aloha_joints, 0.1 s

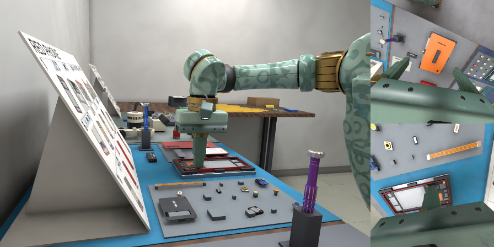R joints 98 52 -80 108 -134 114 -64, 535 -249 28, 1 0 -100, 99 -15 1, 0. L joints 138 44 -95 97 159 -128 101, 533 225 235, 0 0 -100, 0 100 0, 110. Torso joints 144. Base. Camera 807 268 221, -40 -90 -18, -91 40 5
[2.408, 0.766, -1.656, 1.697, 2.770, -2.239, 1.760, 1.00, 1.716, 0.909, -1.392, 1.890, -2.336, 1.998, -1.113, 0.00, 0.144, 0.000, 0.000, 0.000]

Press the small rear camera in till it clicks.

[2.411, 0.763, -1.656, 1.692, 2.773, -2.242, 1.761, 1.00, 1.709, 0.907, -1.398, 1.885, -2.332, 1.994, -1.114, 0.00, 0.142, 0.000, 0.000, 0.000]
